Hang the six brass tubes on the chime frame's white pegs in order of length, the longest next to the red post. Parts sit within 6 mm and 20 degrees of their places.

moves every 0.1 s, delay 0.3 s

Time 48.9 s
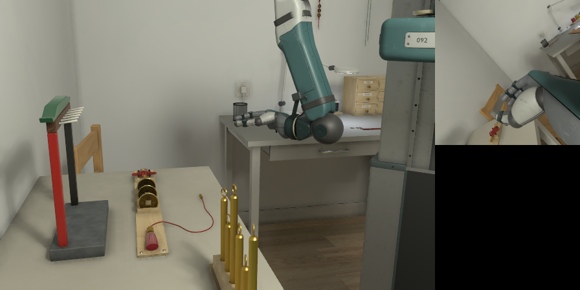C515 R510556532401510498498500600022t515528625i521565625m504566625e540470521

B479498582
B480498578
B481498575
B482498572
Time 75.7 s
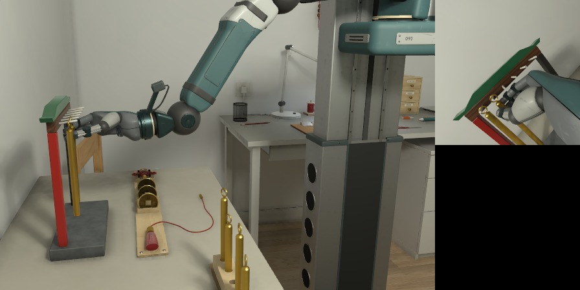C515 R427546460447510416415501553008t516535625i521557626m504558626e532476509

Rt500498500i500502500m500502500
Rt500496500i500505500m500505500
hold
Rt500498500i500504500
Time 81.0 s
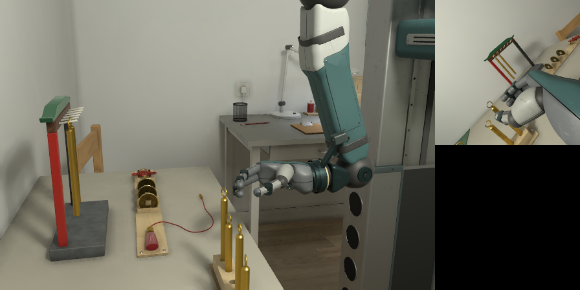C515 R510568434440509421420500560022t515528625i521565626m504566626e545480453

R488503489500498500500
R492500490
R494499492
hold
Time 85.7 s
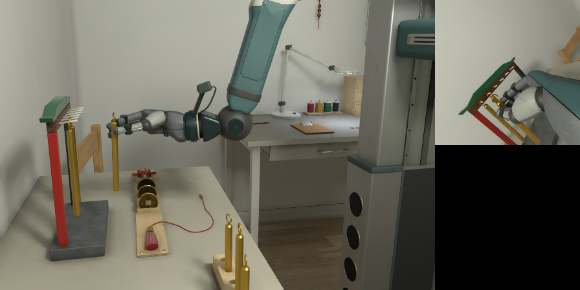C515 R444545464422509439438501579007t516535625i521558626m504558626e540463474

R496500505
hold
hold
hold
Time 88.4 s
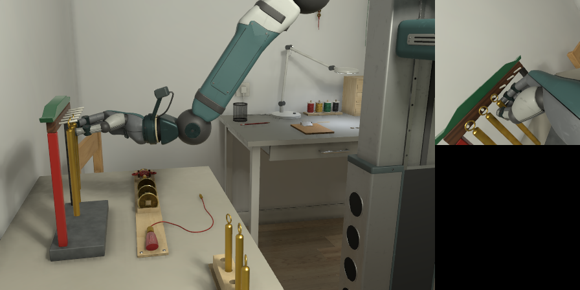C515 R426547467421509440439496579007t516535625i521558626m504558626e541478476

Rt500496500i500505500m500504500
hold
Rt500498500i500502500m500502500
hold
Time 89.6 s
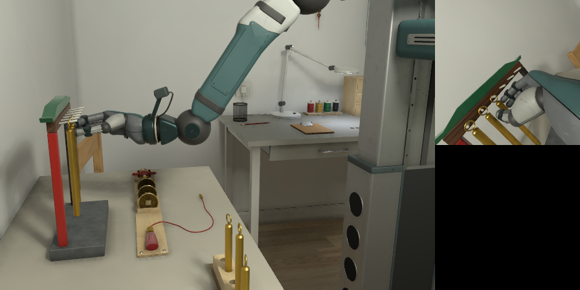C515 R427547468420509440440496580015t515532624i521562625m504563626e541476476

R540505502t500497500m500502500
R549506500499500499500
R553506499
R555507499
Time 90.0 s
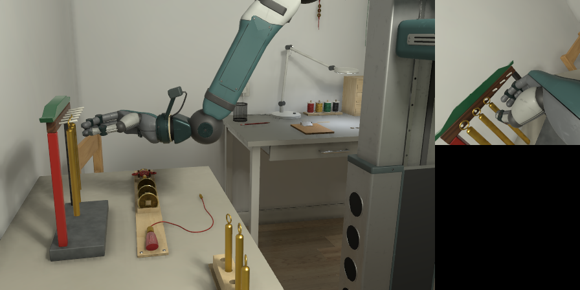C515 R437547471419509442441496581021t515529624i521564625m504565625e540469478

R556508498499500500500
R556508498
R556508498498500499500
R556507498
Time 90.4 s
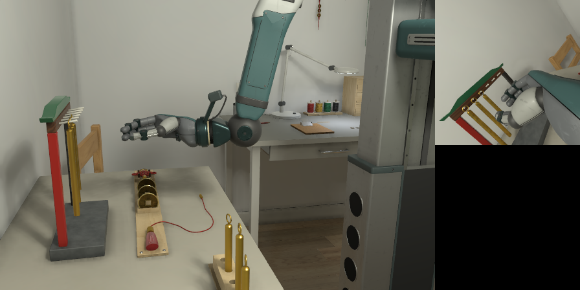C515 R459550471419510442441497581022t515528624i521565625m504565626e540463478

R556508498
R553513498499500500500
R549519498
R538528498
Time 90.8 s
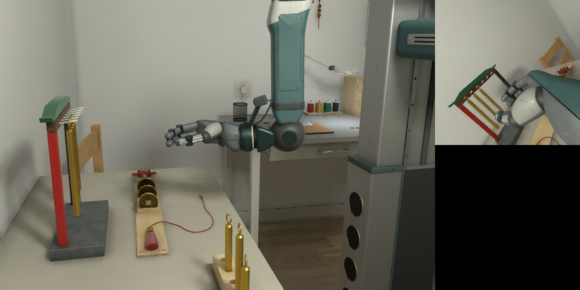C515 R482553471419510442441499581022t515528624i521565625m504565626e540463478

R527534499
R516532499
R509524499
R504513499
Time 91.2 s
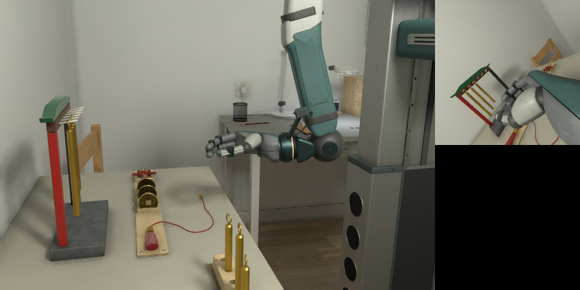C515 R500562470419510442441500581022t515528624i521565625m504565626e541475478

R501504500
hold
hold
B503500500
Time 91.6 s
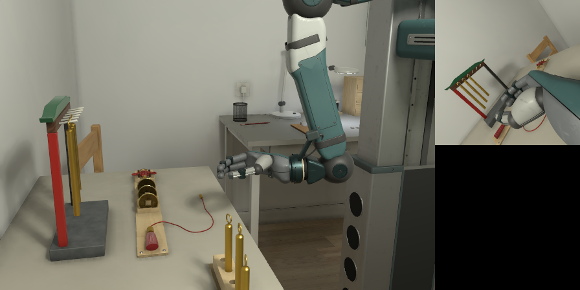C515 R503570470419509442441500581022t515528624i521565625m504565626e542482478

B511500500
B524500500
B538500500
B550500500
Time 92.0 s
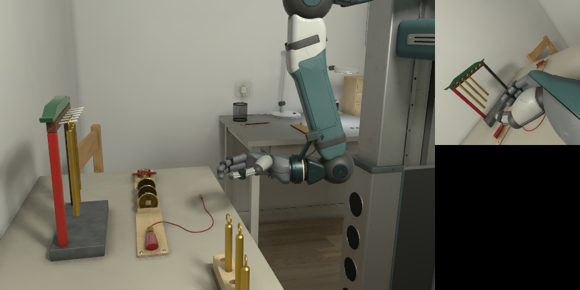C515 R503570470419509442441500581022t515528624i521565625m504565626e542482476

B558500500
B564500500
B567500500
B567500500
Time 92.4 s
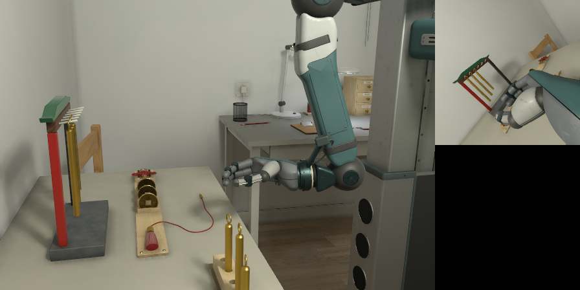C515 R507570453419509442441500581022t515528624i521565625m504565626e546482458

B564500500
B558500500
B549500500
B538500500
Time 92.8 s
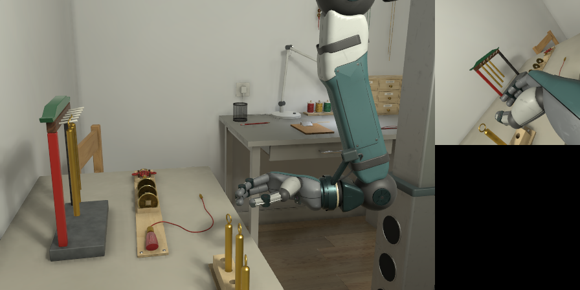C515 R512570427419510442441500581022t515528624i521565625m504565626e552482431

B526500500
B513500500
hold
hold
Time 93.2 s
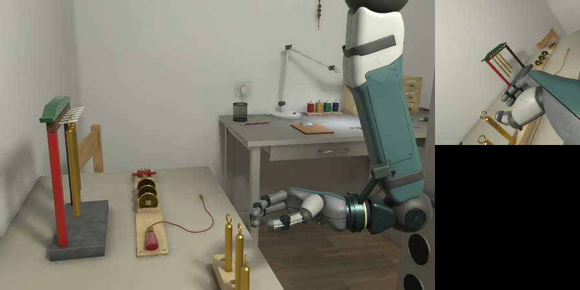C515 R516570408419510442441500581022t515528624i521565625m504565626e556482415

hold
hold
R494505497
R487510496500499500500
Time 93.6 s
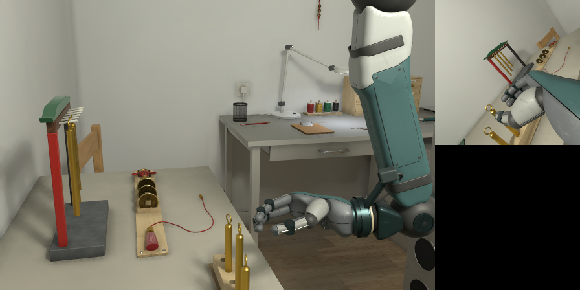C515 R517570407419509442441500581022t515528624i521565625m504565626e556482414

R482512494500498500500
R481511491
R484507491500498500500
R488502492500498500500
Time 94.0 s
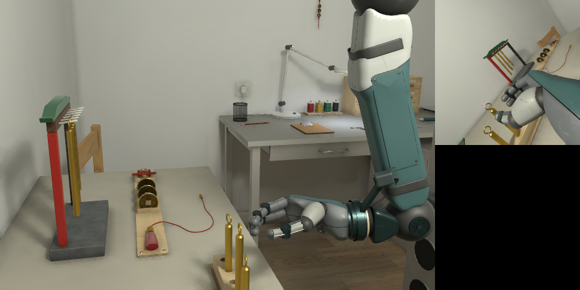C515 R513573405420509441441500580022t515528624i521565625m504565626e556484413

R490500493
R492500495500499500500
R496500497
hold
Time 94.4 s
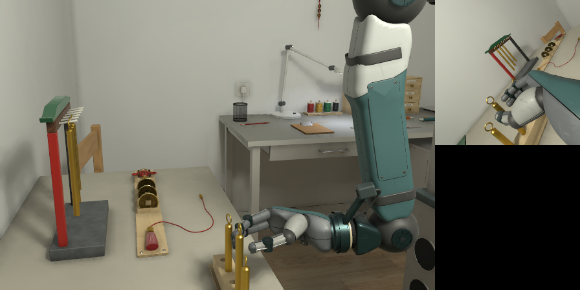C515 R507575402421509439438500579022t515528624i521565625m504565626e556485411

Rt500505500i500496500m500495500
hold
Rt500505500i500496500m500494500
Rt500504500i500496500m500494500
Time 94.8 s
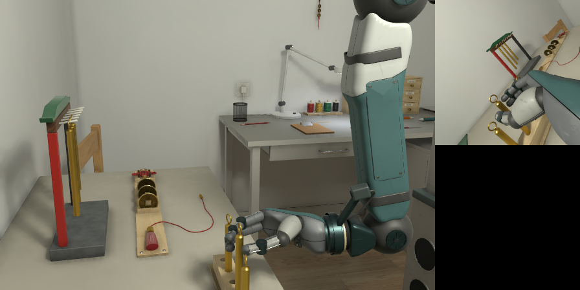C515 R506575401422509438438500578022t515528624i521565625m504565626e556485411

Rt500504500i500496500m500494500
Rt500501500i500496500m500497499
Rt500499500i500495500m500500499
Rt500501500i500498500m500498499
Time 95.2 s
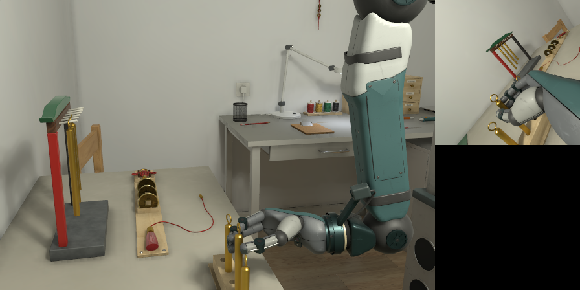C515 R506575401422509438438500578010t515534624i521560625m504558626e556485411

Rt500507498i500499499m500497499
Rt501512497i499497498m500495499
Rt501511497
Rt501509497
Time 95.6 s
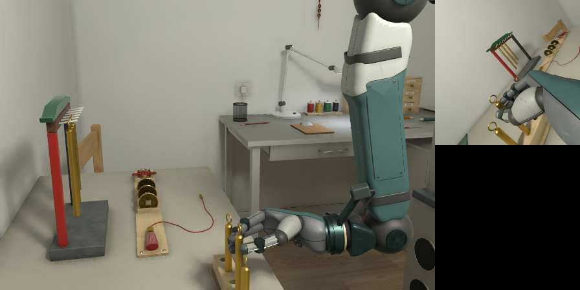C515 R506575401422509438438500578010t515532625i521557626m504557626e556485411

Rm500495498
Rt500508498
hold
R500499500
R500491500
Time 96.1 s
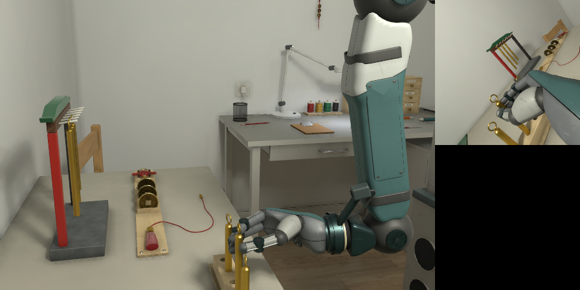C515 R506575401422509438438500578008t515534624i521557625m504557626e556485411

R500483500
R499476500
R497473500
R492470500500500500500
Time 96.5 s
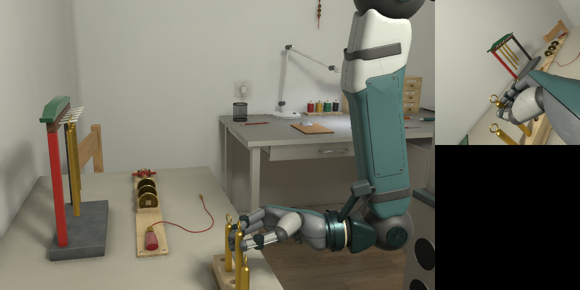C515 R506572401422509438438500578008t515534625i521557625m504557626e556482411

R486467499
R480464499
R475464499
R468469499
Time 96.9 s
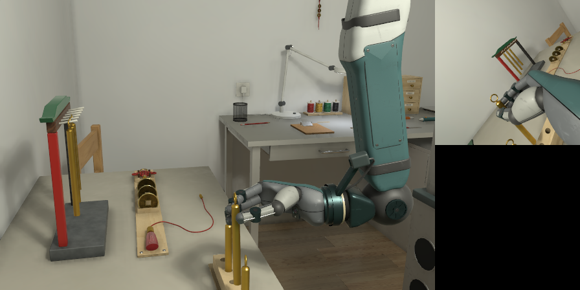C515 R503560401422510438438500578008t515534625i521557625m504556626e554470411

R460477499
R453485499
R450492499
R447496500
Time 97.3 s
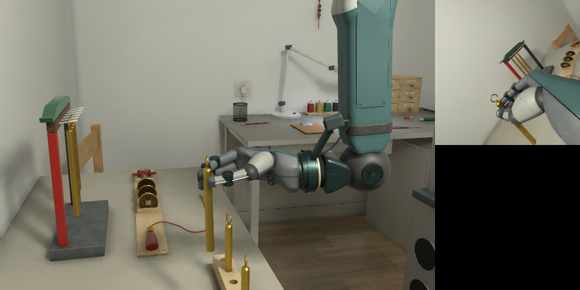C515 R490547401422509438438500578008t515534625i521557625m504556626e555457411

R447499500
R449500501
R454500501
R465500501
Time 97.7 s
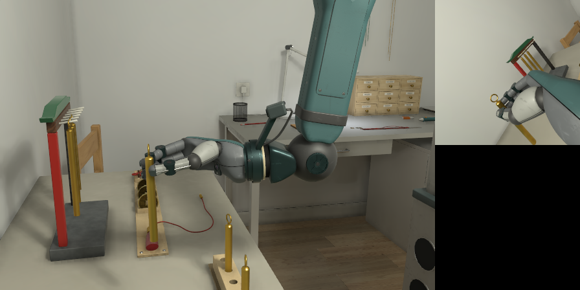C515 R469545400422509438438500578008t515534625i521557625m504556626e554459411

R476500502
R488501502
R496501502
hold
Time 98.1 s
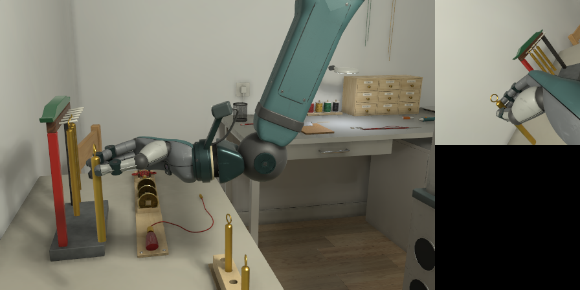C515 R453545400422509438438500578008t515534625i521557625m504556626e554466411

hold
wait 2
R500500500500500500500 B497500500
B489500500
B478500500
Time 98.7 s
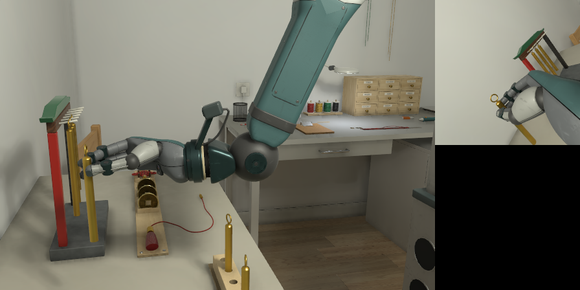C515 R452545400422509438438500579008t515534625i521557625m504556626e554466411

B465500500
B454500500
B445500500
B438500500
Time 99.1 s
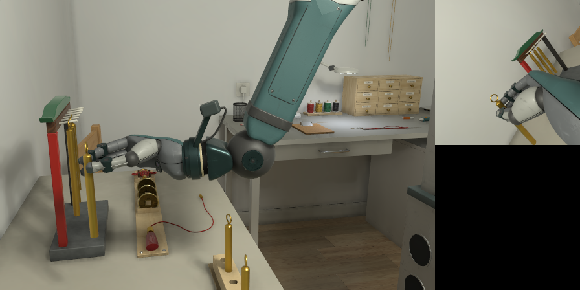C515 R450545408422509439438500579008t515534625i521557625m504556626e553466419

B433500500
B431500499
Rt499508497m501495497 B431500499
B432500500
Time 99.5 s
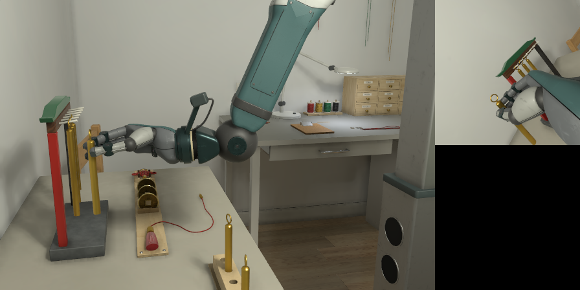C515 R445545432422509439438500579008t515534625i521557625m504556626e547466443

B437500500
B444500500
B452500500
B462500500
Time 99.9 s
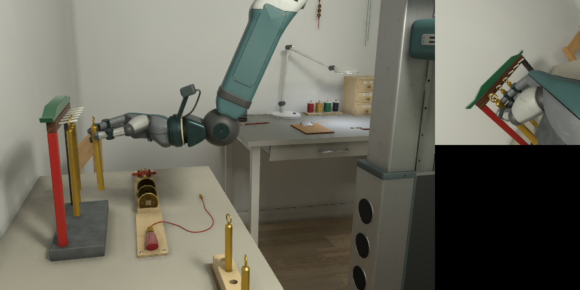C515 R439545460422509439438500579008t515534624i521557625m504556625e541466470

B474500500
B486500500
hold
hold
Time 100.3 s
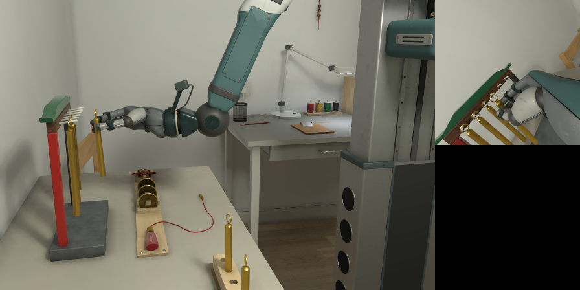C515 R436545476422509439438500579008t515534624i521557625m504556625e538466486

hold
hold
R499500501
R495500499501500502500
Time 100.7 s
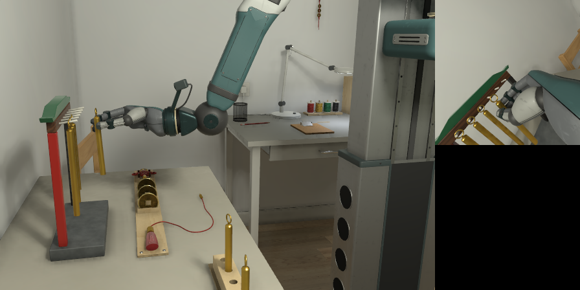C515 R436545476422509439438500579008t515534624i521557625m504556625e538466487

R491500497502500504500
R487501497502500505500
R486501498502500505500
R487500498
